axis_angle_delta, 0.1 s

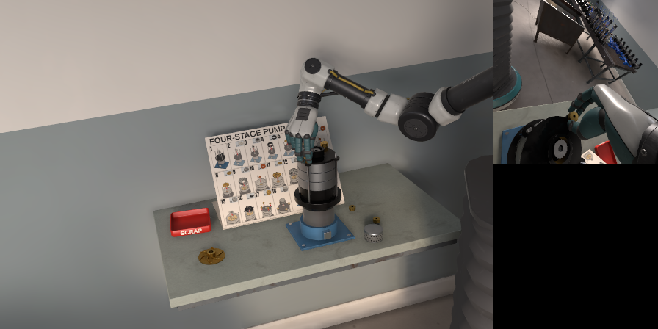R 528 -321 281, 0 0 -100, 16 99 0, 12, tips 15 32 124, 24 58 125, 5 60 125, -10 43 56, -22 42 51. Base. Camera 259 943 880, 30 -85 -43, -95 -29 -9

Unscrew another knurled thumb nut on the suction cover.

position: 0.0 0.0 0.0; rotation: 0.03 0.15 -0.99 0.3; gripper: 1.1; thumb: 0.0 -0.2 0.0; index: -0.1 0.2 0.0; middle: 0.0 0.1 0.0; ring: 0.0 0.0 0.0; little: 0.0 0.0 0.0
base: 0.0 0.0 0.0
